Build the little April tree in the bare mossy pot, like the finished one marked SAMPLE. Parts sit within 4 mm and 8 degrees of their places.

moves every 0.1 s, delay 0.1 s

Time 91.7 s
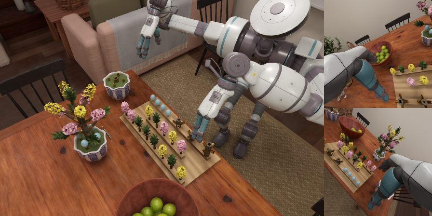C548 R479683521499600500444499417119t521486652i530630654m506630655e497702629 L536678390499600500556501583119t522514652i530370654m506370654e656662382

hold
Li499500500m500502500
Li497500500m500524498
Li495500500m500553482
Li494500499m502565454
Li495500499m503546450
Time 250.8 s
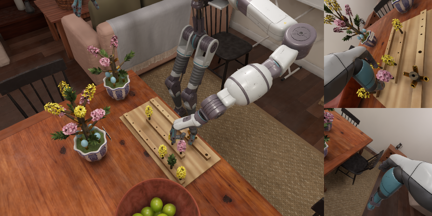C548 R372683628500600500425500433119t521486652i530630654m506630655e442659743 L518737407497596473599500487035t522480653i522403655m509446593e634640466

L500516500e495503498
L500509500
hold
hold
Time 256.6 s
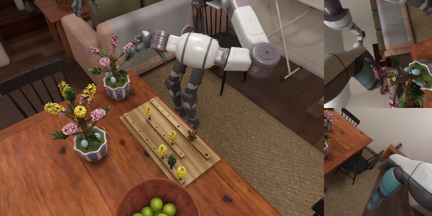C548 R371683628500600500425500433119t521486652i530630654m506630655e442659743 L452678517414549512487501401020t522471653i523416655m509446584e600654456

L495506499500500502500
L495506499
L496505500
L496503501
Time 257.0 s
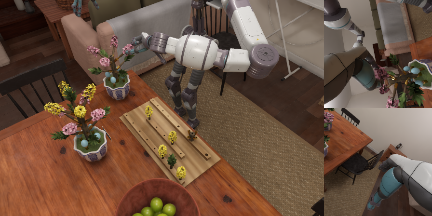C548 R371683628500600500425500433119t521486652i530630654m506630655e442659743 L450681516413548512487501401020t522471653i523416655m509446584e599656456

L496504501
L495505501
L494506501
L493507501
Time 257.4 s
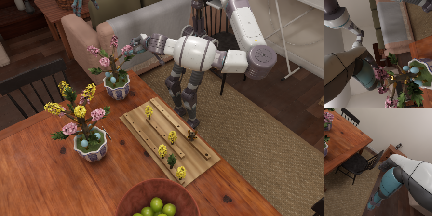C548 R371683628500600500425500433119t521486652i530630654m506630655e442659743 L448683517413548512486501401020t522471653i523416655m509446584e597658456

L493507501
L495505501
hold
hold
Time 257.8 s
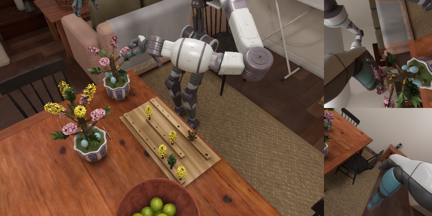C548 R371683628500600500425500433119t521486652i530630654m506630655e442659743 L446685517413548512486501401020t522471653i523416655m509446584e595659456

hold
hold
hold
Lt500498500i500502500
Lt500499500i500501500
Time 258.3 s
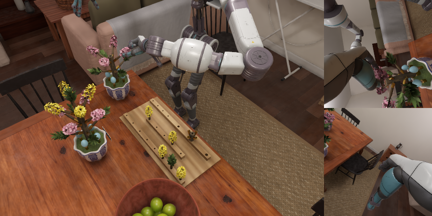C548 R371683628500600500425500433119t521486652i530630654m506630655e442659743 L446685517413548512487501401021t522472653i523415655m509446584e595659456

Lt500501500i500499500
hold
Lt500501500i500499500
Lt500502500i500499500
Lt500504500i499496500
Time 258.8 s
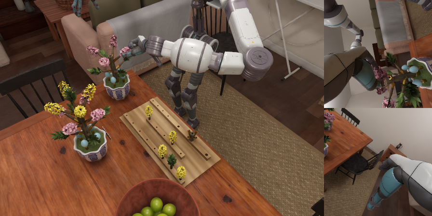C548 R371683628500600500425500433119t521486652i530630654m506630655e442659743 L446685517413548512487501401023t522473653i523414655m509446584e595659456

hold
Li499496500m500500503
Lt500500501i500497500m500500506
Lm500500507
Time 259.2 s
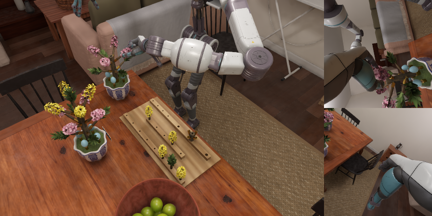C548 R371683628500600500425500433119t521486652i530630654m506630655e442659743 L446685517413548512487501401029t522477653i522409655m509446587e595659456

Li500499500m500500505
L505496499500499500500t500501500i500498500
L514487496m500500502
L525485489502497498500e528481500
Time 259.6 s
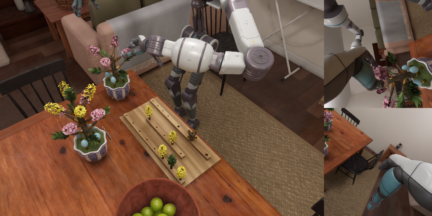C548 R371683628500600500425500433119t521486652i530630654m506630655e442659743 L448683516413548511488501401030t522477654i522407655m509446592e598657456

L534495479504493495500e541478504
L537506470506489492500e548478508
L537512466507487491500e547478510
L534516465507487490500t500499500i500502500
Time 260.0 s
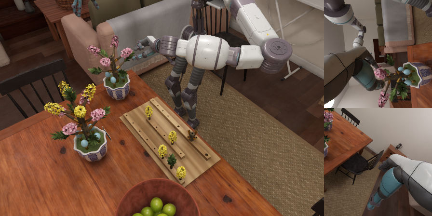C548 R372683628499600500425499433119t521486652i530630654m506630655e442659743 L464683505417556503502509400031t522477654i522406655m509446593e617648459

L531518466507486490500
L529516467506486490500i500501500
L528517469507486490500
L527518470507485490500
